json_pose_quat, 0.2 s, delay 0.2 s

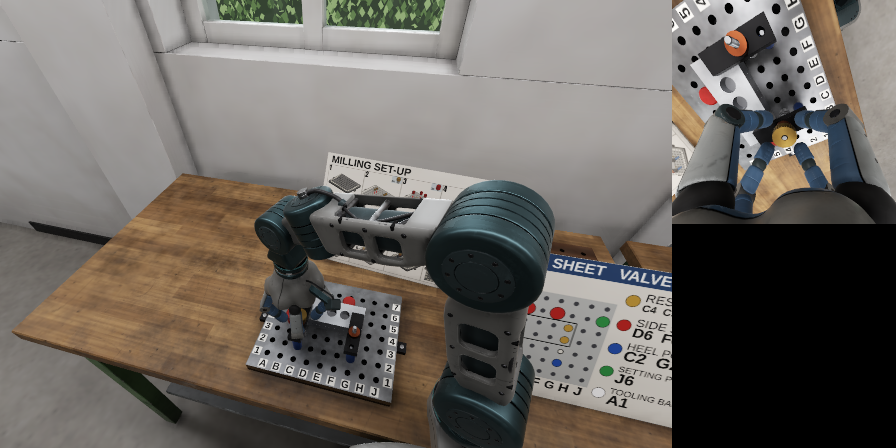R 336 344 967, 0 0 -100, -33 94 0, 47, tips 0 -33 158, 33 0 157, 0 33 158, -33 0 158. Base. Head 14 43. Camera 20 184 1552, 71 18 -68, 25 -97 0
{"arm": {"position": [0.336, 0.344, 0.967], "rotation": [0.000, 0.169, -0.986, 0.000], "gripper": 0.047, "thumb": [0.000, -0.033, 0.158], "index": [0.033, 0.000, 0.157], "middle": [0.000, 0.033, 0.158], "ring": [-0.033, 0.000, 0.158]}, "base": [0.000, 0.000, 0.000], "head": [0.249, 0.751]}

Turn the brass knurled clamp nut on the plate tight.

{"arm": {"position": [0.335, 0.344, 0.968], "rotation": [0.001, 0.557, -0.831, -0.001], "index": [0.032, 0.000, 0.157]}, "head": [0.247, 0.752]}
